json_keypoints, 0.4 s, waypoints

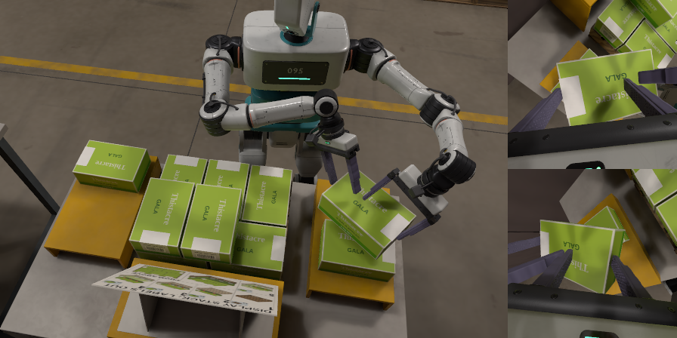R 483 143 1100, 41 31 -85, -65 -56 -52, 81. L 582 243 1099, -1 -36 -93, -74 -63 25, 128. Base. Camera 1103 -118 2068, -57 0 -82, -2 100 1
{"right": {"points": [432.9, 105.5, 1203.0, 515.3, 171.3, 1126.7, 450.0, 114.9, 1074.3]}, "left": {"points": [582.8, 287.0, 1211.1, 527.3, 197.0, 1117.8, 636.6, 289.7, 1080.8]}, "base": [0.0, 0.0, 0.000]}

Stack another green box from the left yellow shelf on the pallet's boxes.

{"right": {"points": [399.4, 132.8, 1205.3, 498.4, 174.8, 1133.7, 426.2, 142.5, 1079.3]}, "left": {"points": [579.1, 263.3, 1213.5, 498.7, 189.9, 1124.6, 626.3, 247.9, 1082.0]}, "base": [0.1, 0.1, 0.000]}
